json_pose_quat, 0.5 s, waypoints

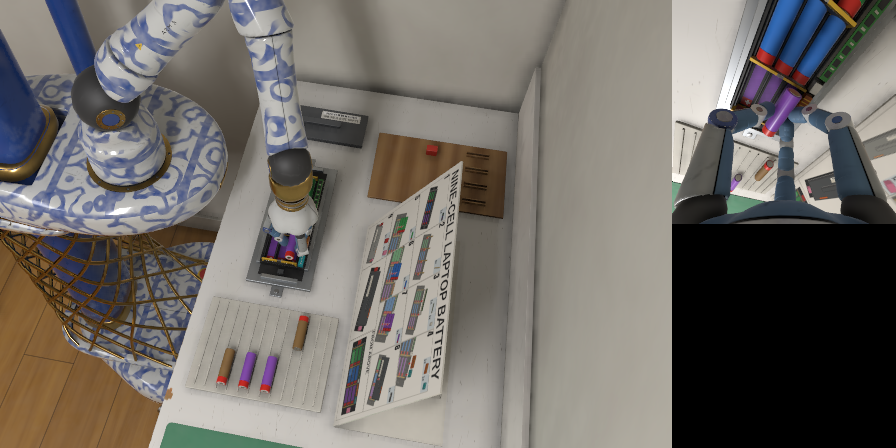R 391 -60 49, 0 -1 -100, 100 -1 0, 14, tips 0 -20 146, 10 9 143, -9 9 144. Base. Camera 566 -728 1213, -8 53 -85, 99 17 2
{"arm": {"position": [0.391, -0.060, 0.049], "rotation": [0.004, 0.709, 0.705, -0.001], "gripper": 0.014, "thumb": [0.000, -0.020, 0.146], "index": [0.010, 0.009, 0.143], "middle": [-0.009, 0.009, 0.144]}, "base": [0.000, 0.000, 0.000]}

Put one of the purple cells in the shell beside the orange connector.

{"arm": {"position": [0.389, -0.060, 0.041], "rotation": [0.007, 0.713, 0.702, -0.004], "gripper": 0.000, "thumb": [0.000, -0.010, 0.142], "index": [0.007, 0.004, 0.141], "middle": [-0.005, 0.003, 0.141]}}
